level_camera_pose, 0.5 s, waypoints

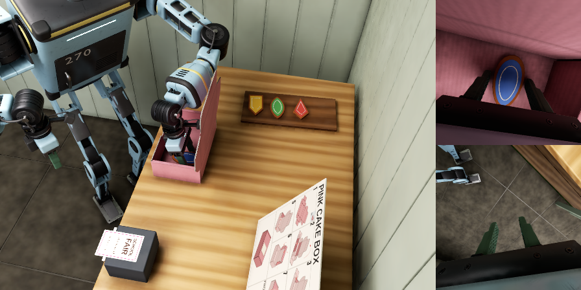R -477 956 753, 0 100 0, 63 0 -78, 40. L -104 1101 874, 25 97 -4, -20 1 -98, 66. Base. Camera 1118, 0 77 64, 100 1 0
R381739438500600500563500422040 L474775468525597496480501402066 B500500500

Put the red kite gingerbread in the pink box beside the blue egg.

L475754472524597496480501402078 B501500500
